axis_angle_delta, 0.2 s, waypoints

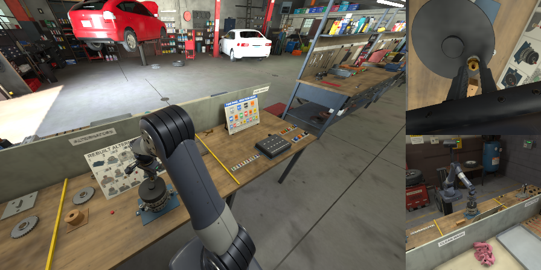R 510 131 200, 0 0 -100, 81 59 0, 21. Base. Camera 16 112 821, 67 -39 -63, -50 -87 0

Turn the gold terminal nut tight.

position: 0.5 0.9 0.0; rotation: -0.84 0.55 -0.03 0.3; gripper: 2.1
base: 0.0 0.0 0.0
